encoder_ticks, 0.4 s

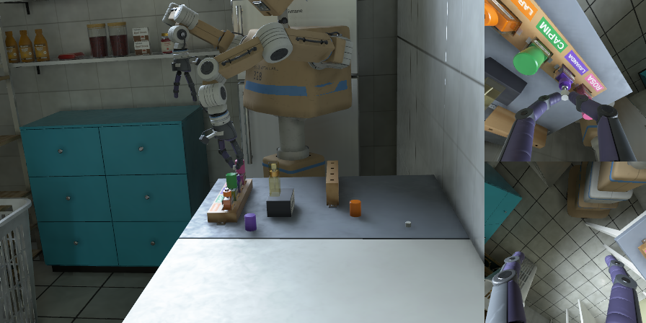R joints 132 42 -104 126 -84 32 83, 308 -270 271, 0 0 -100, 0 100 0, 126, tips 0 -74 146, 0 74 147. L joints 106 10 -131 66 -69 42 -123, 428 223 117, -26 -2 -97, 8 -100 0, 10, tips 0 13 146, 0 -14 146. Torso joints 528. Base. Camera 1321 1584 581, -54 -80 -27, -81 58 -7
3548,2527,865,3487,1097,2417,2988,126,0,-74,146,0,74,147,3255,2162,560,2796,1264,2521,652,10,0,13,146,0,-14,146,528,0,0,2048

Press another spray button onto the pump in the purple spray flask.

3548,2527,865,3487,1097,2417,2988,126,0,-74,146,0,74,147,3248,2152,556,2790,1263,2515,657,0,0,7,143,0,-4,143,528,0,0,2048
